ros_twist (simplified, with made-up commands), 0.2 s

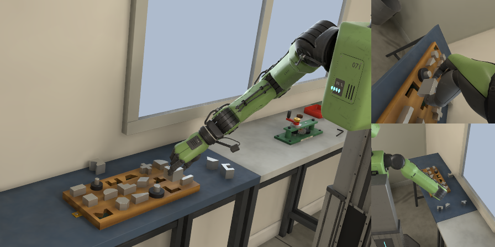R 343 -381 98, 12 -46 -88, 97 26 -1, 24, tips 15 20 124, 16 74 125, 6 45 63, -10 43 55. Camera 1027 753 786, -48 -79 -37, -87 48 12

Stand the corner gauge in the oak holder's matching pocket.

twist: {linear: {x: -0.002, y: -0.001, z: -0.088}, angular: {x: -0.03, y: 0.03, z: 0.02}}
gripper: {position: 0.009}
thumb: {thumb_x: 0.000, thumb_y: 0.000, thumb_z: 0.000}
index: {index_x: 0.000, index_y: 0.000, index_z: 0.000}
middle: {middle_x: 0.000, middle_y: 0.000, middle_z: 0.000}
ring: {ring_x: 0.000, ring_y: 0.000, ring_z: 0.000}
